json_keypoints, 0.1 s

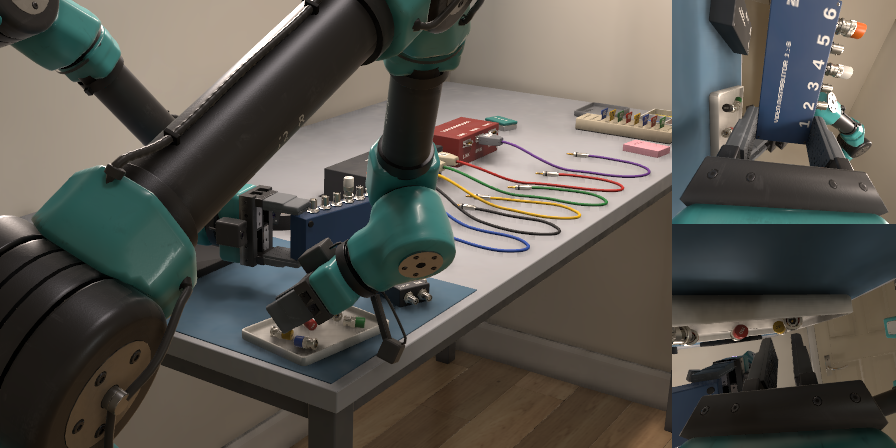R 575 -39 42, -16 78 -60, -98 -20 -1, 20. L 684 18 96, 8 -100 0, 0 0 100, 60. Camera -427 -697 563, 81 48 -33, 51 -86 1
{"right": {"points": [594.0, -132.6, 113.8, 594.5, -34.5, 41.8, 555.2, -42.7, 41.5]}, "left": {"points": [674.1, 137.9, 95.7, 683.7, 18.4, 135.8, 683.9, 18.2, 56.2]}}

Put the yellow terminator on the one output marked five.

{"right": {"points": [594.2, -133.4, 106.3, 594.7, -35.4, 34.2, 555.3, -43.7, 34.0]}, "left": {"points": [674.1, 137.8, 95.8, 683.5, 18.5, 131.3, 684.0, 18.0, 61.8]}}
